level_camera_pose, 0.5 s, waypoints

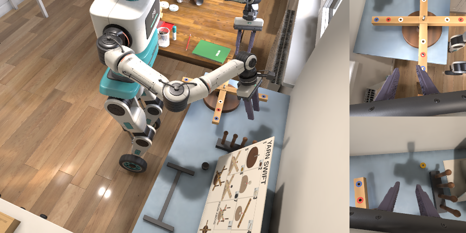R 346 856 636, 32 92 -23, -58 -1 -82, 45. L 351 836 998, -3 93 -36, -99 1 10, 48. Base. Camera 1810, 1 81 58, 100 -1 0
R586714409532592477442499418045 L588709500497593464401501510048 B500500500

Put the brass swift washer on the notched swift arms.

R601729379534588468432500427045
